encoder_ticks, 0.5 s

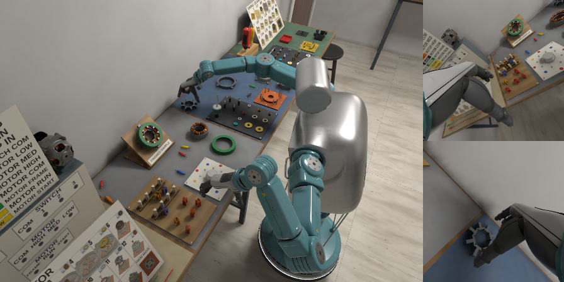R joints 111 23 -100 54 75 -58 42, 761 -209 54, 0 0 -100, 100 -7 0, 72, tips 15 -12 123, 16 105 124, 6 44 74. L joints -53 78 122 122 102 -103 22, 345 451 251, 0 0 -100, -100 0 0, 96, tips 15 12 123, 21 -106 124, 4 -106 125. Torso joints 167. Base. Camera 186 977 1062, 24 -66 -71, -94 -35 0
3311,2309,915,2661,2903,1392,2523,72,15,-12,123,16,105,124,6,44,74,1445,2934,3437,3431,3208,879,2295,96,15,12,123,21,-106,124,4,-106,125,167,0,0,2048

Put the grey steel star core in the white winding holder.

3264,2308,911,2654,2872,1432,2541,61,15,-4,124,15,97,125,6,44,74,1445,2934,3437,3431,3208,879,2295,96,15,12,123,21,-106,124,4,-106,125,167,0,0,2048
